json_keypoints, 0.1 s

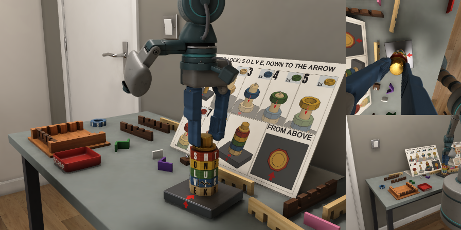R 588 -41 134, -1 1 -100, -97 -26 1, 31. Base. Camera 421 -676 340, 18 95 -24, 98 -19 0
{"arm": {"points": [589.3, -42.3, 253.9, 613.1, -35.0, 133.8, 563.8, -48.0, 134.1]}, "base": [0.0, 0.0, 0.000]}

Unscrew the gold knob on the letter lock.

{"arm": {"points": [592.1, -46.2, 253.5, 599.4, -40.8, 133.5, 583.3, -52.7, 133.6]}, "base": [0.1, 0.3, 0.000]}
